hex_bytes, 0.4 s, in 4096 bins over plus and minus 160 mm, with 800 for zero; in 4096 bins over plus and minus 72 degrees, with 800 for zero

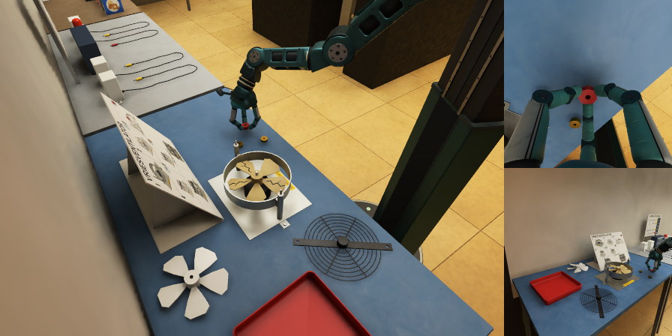R -51 684 879, 0 100 0, 80 0 60, 23, tips 0 -20 152, 18 10 153, -17 10 152. Base. Camera 717, -3 72 69, 100 4 0

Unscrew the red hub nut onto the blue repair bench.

803802890800800800EE280075C83F8B187F85975C87284D800800800
